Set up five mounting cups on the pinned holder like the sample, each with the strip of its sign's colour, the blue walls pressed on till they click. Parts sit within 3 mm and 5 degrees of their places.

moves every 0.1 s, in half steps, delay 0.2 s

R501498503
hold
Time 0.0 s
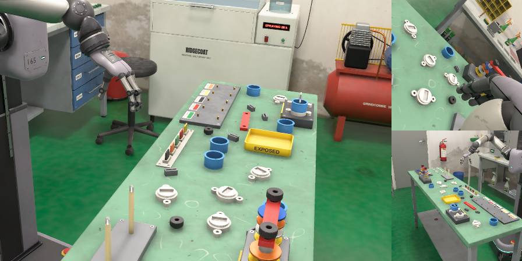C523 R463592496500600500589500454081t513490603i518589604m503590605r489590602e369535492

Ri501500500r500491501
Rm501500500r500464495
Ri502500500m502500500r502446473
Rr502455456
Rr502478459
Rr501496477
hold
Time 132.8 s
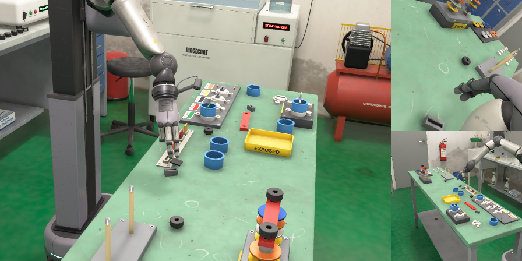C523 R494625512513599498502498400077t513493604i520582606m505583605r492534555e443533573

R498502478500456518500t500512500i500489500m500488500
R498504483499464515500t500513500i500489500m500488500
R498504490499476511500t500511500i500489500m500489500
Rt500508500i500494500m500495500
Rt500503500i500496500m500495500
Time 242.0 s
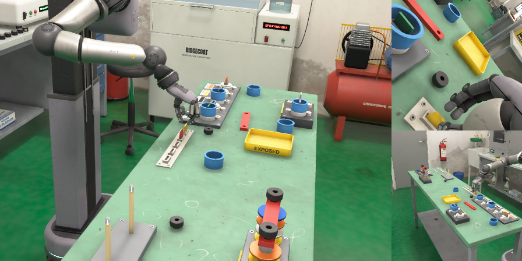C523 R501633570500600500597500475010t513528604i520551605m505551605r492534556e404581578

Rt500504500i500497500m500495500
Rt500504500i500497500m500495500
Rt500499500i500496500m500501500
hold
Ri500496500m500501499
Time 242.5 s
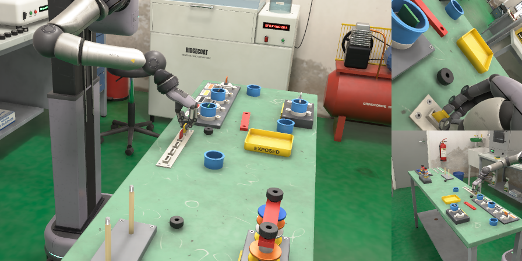C523 R501635570501600500597499474002t513532605i520547605m506545606r492534556e404581578

Rt500505499i500500499m500497499r500500499
Rt501513497i499498499m499494498r500500498
R502488501t502519493i499495497m499491496
R501466503i498493497m499491496r500500497
R512436508i498491496
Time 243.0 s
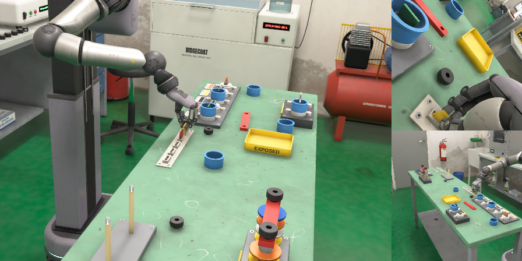C523 R501635570500600500597499474000t513533605i520546605m505545605r492534555e404581578

R531408523i498491497r500500498
R562404550r500500498
R593424582r500500498
R612454610
R613478630499500497500r500500498
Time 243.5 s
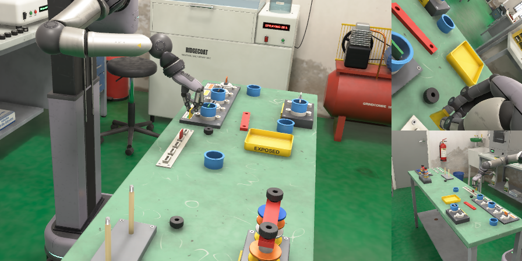C523 R506622574501600500597499475000t513534604i520546605m505545605r492534551e407578576

R603490645
R587498658e697346516
R571502672t501516493r500501498e694382544
R557502681501498498500e682422562
R543502687
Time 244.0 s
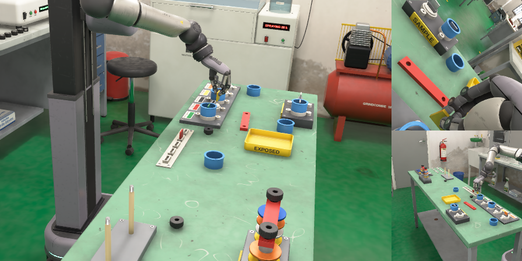C523 R527618600501600499597498474000t513533604i520545605m505545605r492534549e439550568

R530500691502498496500
R515504688t501516494m500491495r500501499
R506506681502500496500
R498514657
R494522621
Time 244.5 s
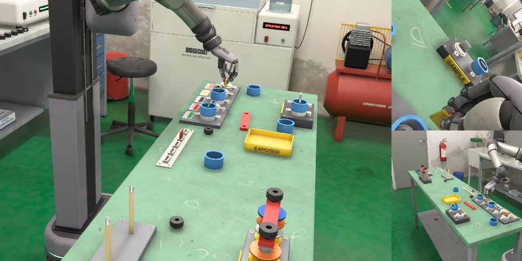C523 R534618635503600499597497475000t513533604i520545605m506544605r492536547e473538583

R493524580
hold
hold
hold
hold
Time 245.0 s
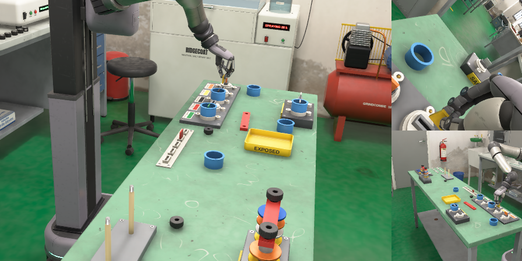C523 R534622655503600499597497475000t513533604i520545605m507544605r492536547e489539599

hold
R501508503500496500500
R501516503497494501500
R501522503
R499524502
R499522502
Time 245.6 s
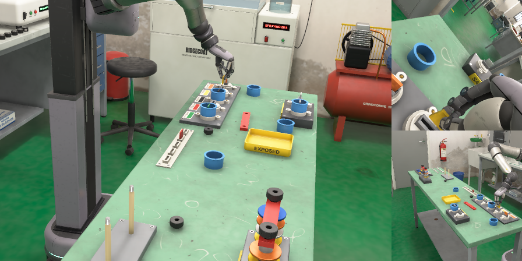C523 R534623655503600499597497476000t513533604i520545605m507544605r492536547e489540600

R499520502
R499514502
hold
hold
hold
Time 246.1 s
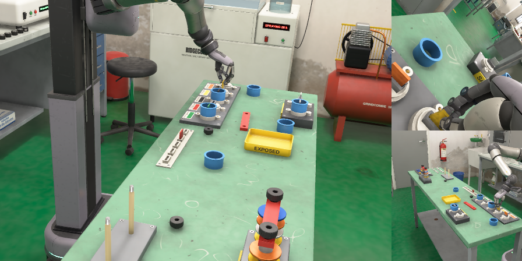C523 R534627655503600498597497477000t513533604i520545605m507544605r492536547e491542601

hold
R499504502
R499510502t501512496i499495498m498493496
Rt500504499i500498499m499498499
Rt500499500i500501500m500501500
Rt500498500i500502500m501502500
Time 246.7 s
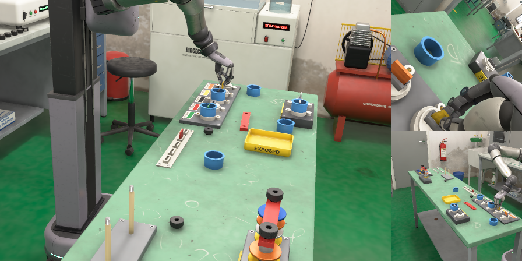C523 R534629655503600498597497477000t513533605i520545605m507544605r492536547e491543601

R499500502t500497500i500503500m501503500
Rt500496500i500504500m501504500
Rt500495500i500505500m499506500r500499504
Rt500497500r500498505
Rm498503500r500498506
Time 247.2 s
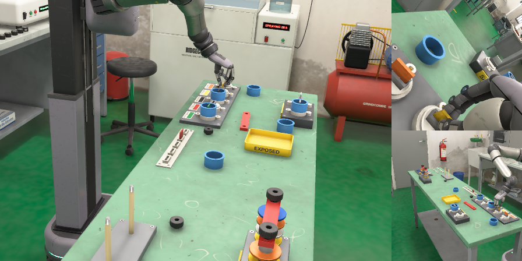C523 R534629655503600498597497477006t513529605i520548605m508548605r492536547e491543601

Rr500499505
R499496502
R499478502r500500502
R503462495t500497500i500504500m500504500e484482483
R523456465t500488500i500512500m500512500r500500501
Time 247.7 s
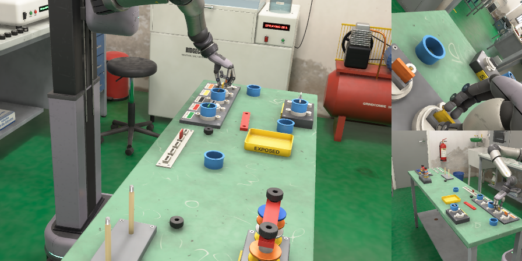C523 R534630655503600498597497477013t513526605i520552605m506552605r492534554e491543601

R546464429t500480500i500520500m500520500
R570476395501500503500t500478500i500521500m500521500
R584486372501502503500i500515500
R591492363
R593496359502502501500
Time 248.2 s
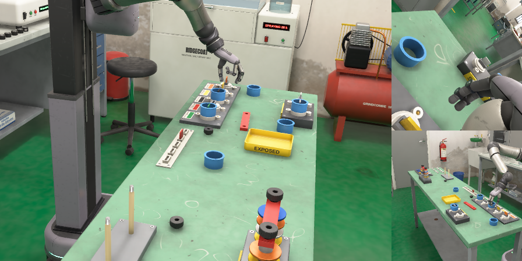C523 R540623646503600498597497477047t513510605i520569605m506570606r492534555e486540595

R594496357
R594498357500502500500e490520484
R592498356500502500500
R593498359
R590498364500502500500
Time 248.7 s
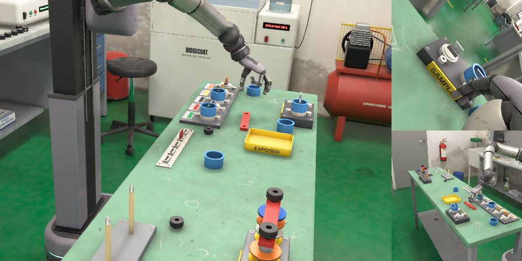C523 R558623619501600500597499476063t513501605i520577605m506577605r492534555e480541588

R583498374
R568504398
R548508426
R527508456
hold
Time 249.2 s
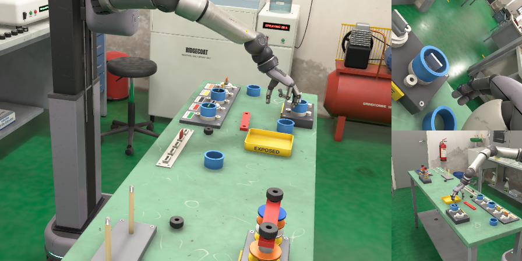C523 R575623593500600500597500475063t513501605i520577605m506577605r492534555e484548590

hold
hold
R499498502500500500500
R499498502
hold
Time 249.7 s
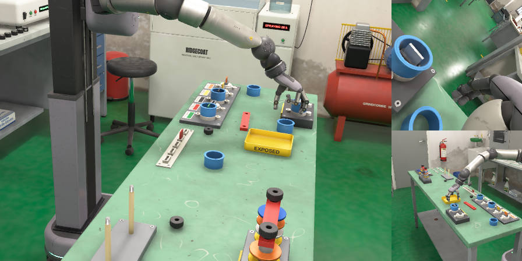C523 R579624587500600500597500475063t513501605i520577605m506577605r492534555e486553592

hold
R498528504
R495556504
R495572504
R496564503t500502500i500496500m499496500
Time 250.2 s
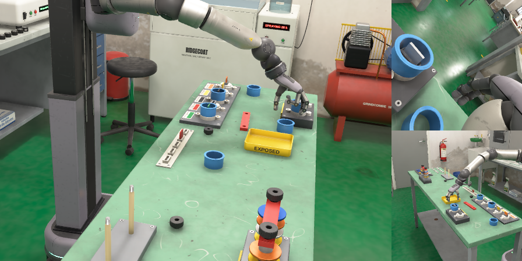C523 R579626587500600500597500475063t513501605i520577605m506577605r492534555e487553592

R498544504t500510500i500490500m499490500
R497526501m500495500
R499512502t500508500i500496500m500495500
Rt500498500m500497500
Rt500503500i500497500
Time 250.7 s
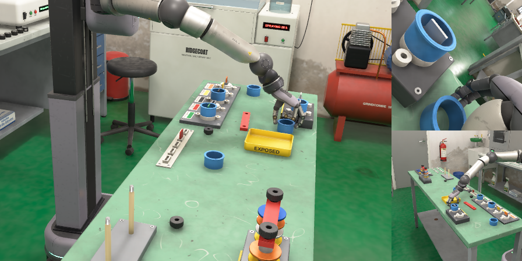C523 R579637587500600500597500475048t513509605i520569605m505570605r492534555e489559594

Rt500510499i499493500m500494499r500500498
Rt501517498i499491499m500492498
Rt501515498r500500497
R496494503t501517497i499489498m500490498
R496476503m500490498r500500498e491488491
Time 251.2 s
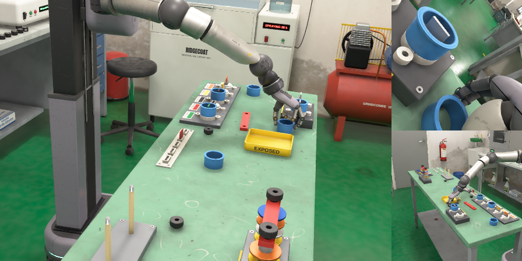C523 R579637587500600500597500475044t513510605i520567606m505567605r492534554e489560595

R495452506r500500498e484472483
R484422526r500500498e479444476
R466406552e469416473
R442414587i500491499r500500498e462406474
R421438617e461412480
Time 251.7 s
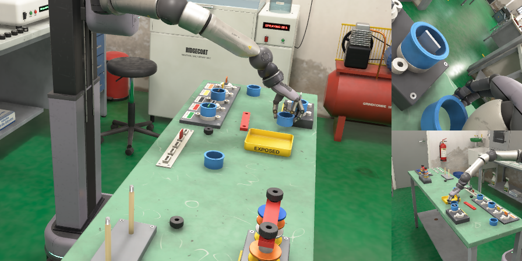C523 R578630589500600500597500475044t513510604i520566605m505566605r492534551e487556593

R407466636e468430488
R401484647i499491499r500501498e478450495
R400494651e488466501
R399498652e500476509
R399498652e514484521
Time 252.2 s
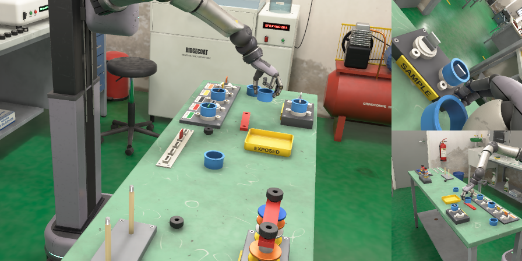C523 R562621612500600500597500475044t513510604i521566605m505566605r492534548e481540589

R400498651t501518498r500501499
R402498645
R410498636
R423500613
R442500587
